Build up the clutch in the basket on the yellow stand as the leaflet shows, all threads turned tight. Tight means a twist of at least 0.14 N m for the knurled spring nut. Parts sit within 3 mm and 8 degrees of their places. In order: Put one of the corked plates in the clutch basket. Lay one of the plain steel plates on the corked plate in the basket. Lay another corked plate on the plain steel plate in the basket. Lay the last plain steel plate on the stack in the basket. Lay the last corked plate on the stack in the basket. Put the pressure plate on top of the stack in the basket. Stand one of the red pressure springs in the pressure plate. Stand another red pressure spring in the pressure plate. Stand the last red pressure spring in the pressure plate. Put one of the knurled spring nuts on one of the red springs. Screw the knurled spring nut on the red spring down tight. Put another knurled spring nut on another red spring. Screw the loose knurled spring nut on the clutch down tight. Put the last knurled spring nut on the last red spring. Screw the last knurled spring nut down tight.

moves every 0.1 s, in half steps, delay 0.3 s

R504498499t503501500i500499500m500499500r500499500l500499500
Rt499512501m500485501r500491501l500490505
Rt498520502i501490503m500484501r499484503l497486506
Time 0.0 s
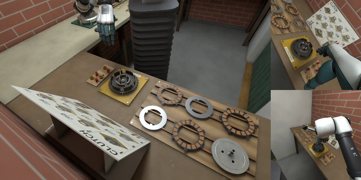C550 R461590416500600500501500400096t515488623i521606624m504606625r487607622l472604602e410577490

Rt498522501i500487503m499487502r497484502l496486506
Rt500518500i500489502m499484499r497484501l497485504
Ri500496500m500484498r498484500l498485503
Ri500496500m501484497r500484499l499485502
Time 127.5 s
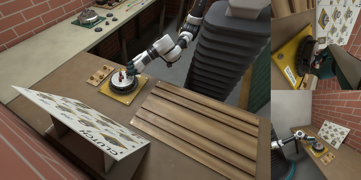C550 R480625387427561529460496408003t515535624i516561625m507544573r490540565l479539559e572609456

Rm500500497r500501498l500501498
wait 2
R502498498
R502500498r499501499l500500499
hold
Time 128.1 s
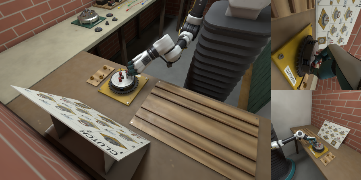C550 R480625387427561529460496408002t515535624i516560625m507544568r491541561l479540555e572609456

hold
R502482500
R500466500500500498500
R500444498497500494500
R499436496494500487500
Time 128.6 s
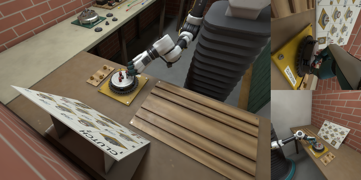C550 R480625387427561529460496408002t515535624i516560625m507544568r490542560l478540554e572609456

R497446494489500477500
R495466495483500468500
R493482495481502464500
R493486495481502462500
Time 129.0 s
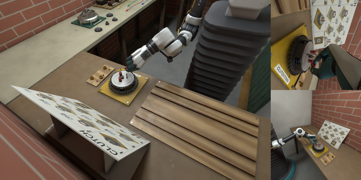C550 R480615387431567527460496408002t515535624i516560625m507544568r490542560l478540554e566608454

R495488495481502462500
R495488495481500462500
R495490495481500462500
R493490495481502462500
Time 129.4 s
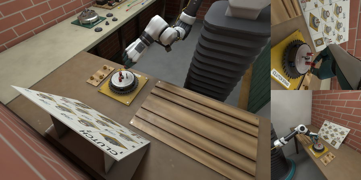C550 R479612385450584518458495409002t515535624i516560625m507544568r490542560l478540554e554604457

R493490495481502462500
R493492495479502463500
R495494495479500463500
R495496495481500462500
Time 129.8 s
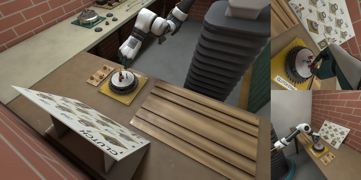C550 R478612384473596507456494411002t515535624i516560625m507544568r490542560l478540554e540597463

R495496495479500463500
R493496495479502463500
R493498497479502465500
R493500495479502465500
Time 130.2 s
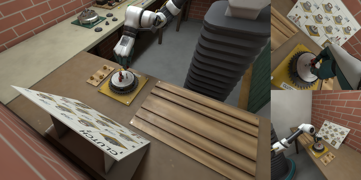C550 R477611382499600494454494412002t515535624i516560625m507544568r490542560l478540554e530588471

R493502495479502465500
R495504495479500465500
R495504495479500465500
R495502495479502467500
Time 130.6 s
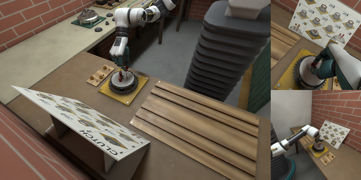C550 R477611381524595479451493413002t515535624i516560625m507544568r490542560l478540554e524582475

R495500497484502474500
R500500498487500482500
R502498498492500489500
hold
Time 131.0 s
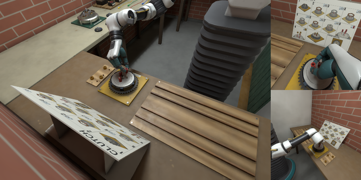C550 R476612380545583467448493415002t515535624i516560625m507544568r490542560l478540554e522579475

hold
hold
hold
hold
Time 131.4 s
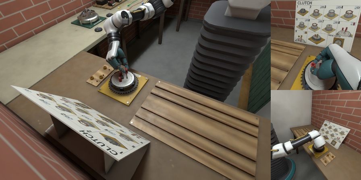C550 R476612379550578463448493415002t515535624i516560625m507544568r490542560l478540554e521579474

R504498501
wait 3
R502498502500500498500
R500500502498500498500
R500502502497500496500
R500502502
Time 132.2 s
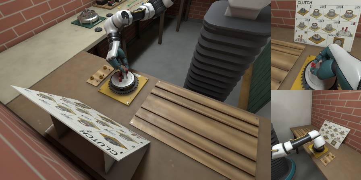C550 R476612379550578463448493415002t515535624i516560625m507544568r490542560l478540554e522579474

hold
hold
hold
R502500502
